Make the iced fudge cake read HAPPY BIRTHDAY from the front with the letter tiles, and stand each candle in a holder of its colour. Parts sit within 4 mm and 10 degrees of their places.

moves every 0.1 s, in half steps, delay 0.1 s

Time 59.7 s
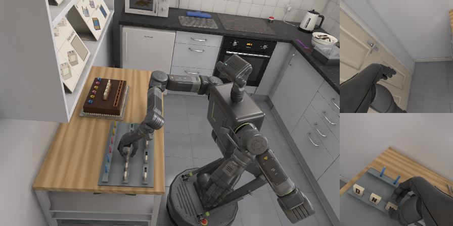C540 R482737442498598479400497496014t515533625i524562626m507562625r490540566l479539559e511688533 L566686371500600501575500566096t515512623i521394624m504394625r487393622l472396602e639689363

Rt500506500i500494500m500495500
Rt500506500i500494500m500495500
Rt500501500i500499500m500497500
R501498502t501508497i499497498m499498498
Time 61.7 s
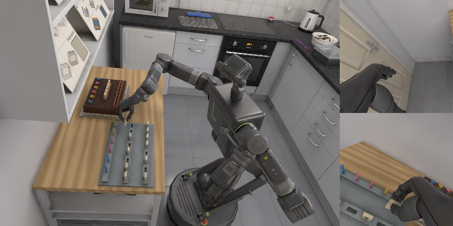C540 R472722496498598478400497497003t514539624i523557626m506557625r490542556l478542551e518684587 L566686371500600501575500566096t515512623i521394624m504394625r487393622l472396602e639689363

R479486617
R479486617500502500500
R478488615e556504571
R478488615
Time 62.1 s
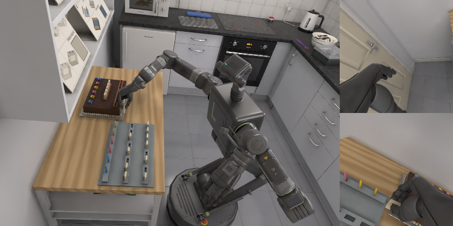C540 R467719519498598478400497498003t514539624i523557626m506557625r490543556l478542551e529686603 L566686372500600501575500566096t515512623i521394624m504394625r487393622l472396602e639689363

R479488614
R480488616
R478488615
R478488615
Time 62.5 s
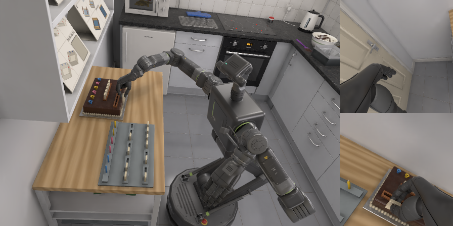C540 R462717542498598479400497498003t514539624i523557626m506557625r490543556l478542551e540688614 L567686372500600501575500566096t515512623i521394624m504394625r487393622l472396602e639689363

R478488613500502500500
R479488614
R479486614
R479488614
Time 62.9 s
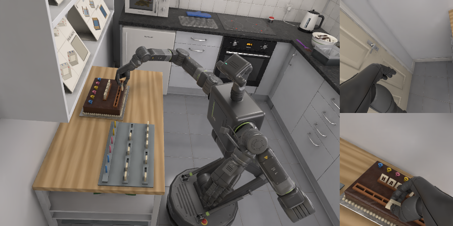C540 R458715563497598478400497499003t514539624i523557626m506557625r490543556l478542551e546690618 L567686372500600501575500566096t515512623i521394624m504394625r487393622l472396602e639689363

R479488614
R481490599
R486490579
R490492549m500493496
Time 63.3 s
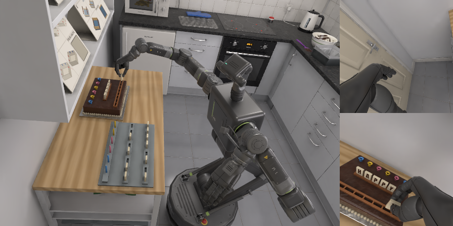C540 R453713587498598478400497499003t514539624i523557626m506557625r490543556l478542551e550691621 L567686372500600501575500566096t515512623i521394624m504394625r487393622l472396602e639689363

R495496522
hold
hold
hold
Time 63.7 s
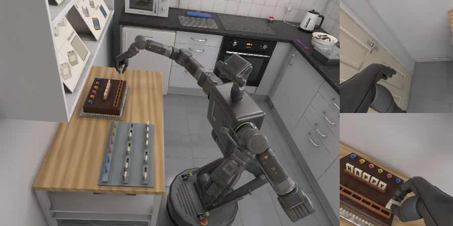C540 R452713592497598478400497499003t514539624i523556625m507557625r490543556l478542551e550691621 L567686372500600501575500566096t515512623i521394624m504394625r487393622l472396602e639689363

R502498499
R502500499501502502500
R502506499499506503500
R504516500498508504500
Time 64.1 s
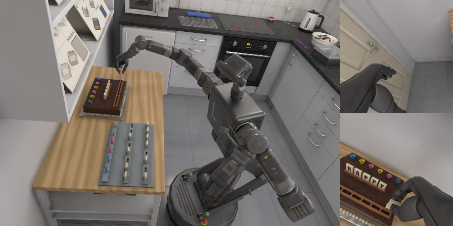C540 R453713591496598479400496501003t514539624i523556625m507557625r490543556l478542551e551691621 L567686372500600501575500566096t515512623i521394624m504394625r487393622l472396602e639689363

R503528501497508502500
R502536499497506502500
R502538499
R502534499
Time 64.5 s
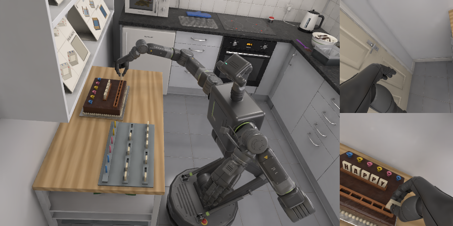C540 R453720591494597477400495505003t514539624i523556625m507557625r490543556l478542551e554693623 L567686372500600501575500566096t515512623i521394624m504394625r487393622l472396602e639689363

R500526500
R500518500
R500510500
hold
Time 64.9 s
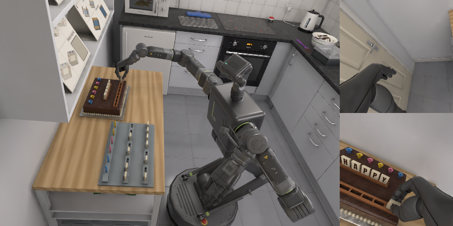C540 R453724591494597477400495505003t514539624i523556625m507557625r490543556l478542551e554693623 L567686372500600501575500566096t515512623i521394624m504394625r487393622l472396602e639689363

Rt503514495m499493497
hold
hold
R502500499t501507498i499496499m500497499
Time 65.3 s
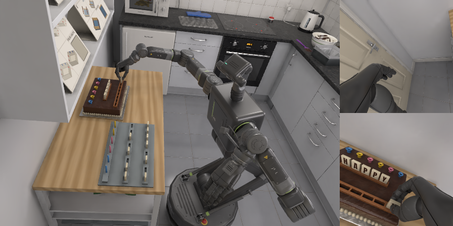C540 R453725591494597477400495505003t515539624i523557626m507557625r490543556l478542551e554694623 L567686372500600501575500566096t515512623i521394624m504394625r487393622l472396602e639689363

R502502499t499500500i500499500m501500500
Rt500499500i500501500m500501500
R500500500t500499500i500502500m500502500
Rt500499500i500503500m500502500
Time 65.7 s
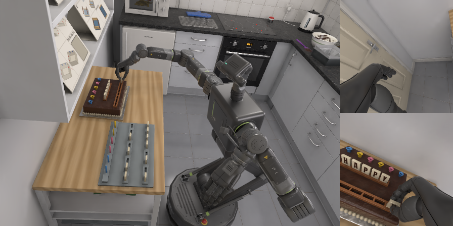C540 R453725591494597477400495505007t514537625i524558626m507559625r490543556l478542551e554694623 L567686372500600501575500566096t515512623i521394624m504394625r487393622l472396602e639689363

Rt500498500i500503500m500503500
Rt500493500i500505500m500506500r500500503l501498502
R501496497m499504500r500499504l500499503
R502476496t501495500r500498507l501498506
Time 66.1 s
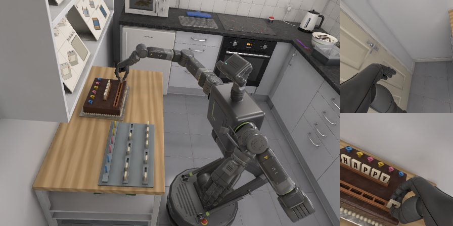C540 R453725591494597477400495505015t514533625i524562626m507564625r490542557l478541552e554694623 L567686372500600501575500566096t515512623i521394624m504394625r487393622l472396602e639689363

R505454490l500500504
R516448469r500500504l500500502
R528458443r500500502l500500502
R541480418502498499500r500500502
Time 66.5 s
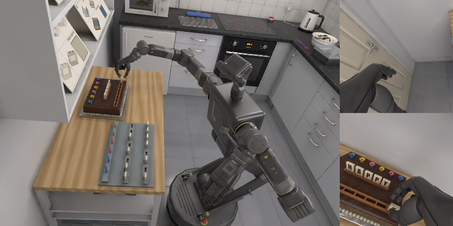C540 R456717586494597477400495505020t515529625i524564626m506564625r490541564l478540557e554693623 L567686372500600501575500566096t515512623i521394624m504394625r487393622l472396602e639689363

R549498401
R552512394502496499500r500500502l501500501
R553514392e492494495 Le500502500
R554512391499496498500e481490493
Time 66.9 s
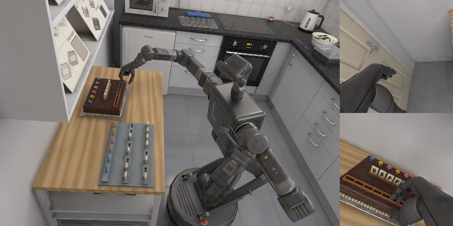C540 R465717568494597478400495503020t515529625i524564626m506564625r490541566l478540559e554693623 L567686372500600501575500566096t515512623i521394624m504394625r487393622l472396602e639689363

R554510391l500499501
R554512391501498497500
R554512391502496499500
R554512393
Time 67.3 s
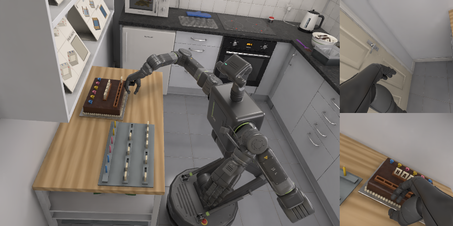C540 R476720546495597478400495502020t515529625i524564626m506564625r490541566l478539560e549691620 L567686372500600501575500566096t515512623i521394624m504394625r487393622l472396602e639689363

R554512393e444482459
R554512393501498497500
R554514393501496497500
R554520393
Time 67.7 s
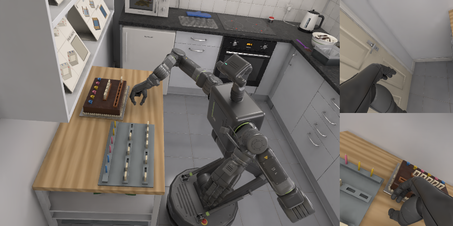C540 R488723522496598479400496500020t515529625i524564626m506564625r490541566l478539560e535687609 L567686372500600501575500566096t515512623i521394624m504394625r487393622l472396602e639689363

R552522394500496500500
R551528397e431484409
R551532400
R544530419499498498500
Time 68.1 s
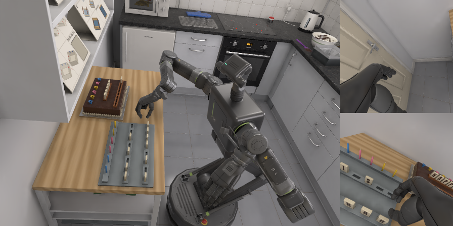C540 R497728504497598479400496498020t515529625i524564626m506564625r490541566l478539560e524686596 L567686372500600501575500566096t515512623i521394624m504394625r487393622l472396602e639689363

R533522439
R517512471
R506504491500500500500
hold
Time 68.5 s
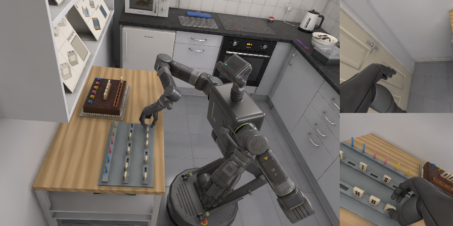C540 R503732493497598479400497497020t515529625i524564626m506564625r490541566l478539560e516685582 L566686371500600501575500566096t515512623i521394624m504394625r487393622l472396602e639689363

hold
hold
hold
hold
